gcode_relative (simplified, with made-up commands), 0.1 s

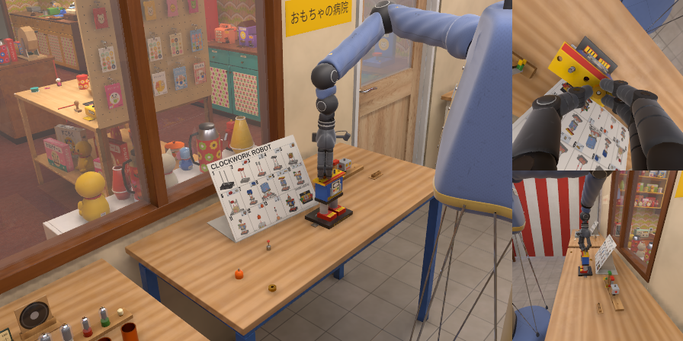R 590 -212 202, 2 1 -100, -32 95 0, 12, tips 0 -19 177, 15 13 178, -15 17 178. Base. Camera 20 1373 1000, 43 -80 -42, -89 -46 -5

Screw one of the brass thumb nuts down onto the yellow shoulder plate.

G91 G1 X-0.6 Y0.2 Z-0.5 A0.2 B0.0 C-10.0 S0.0
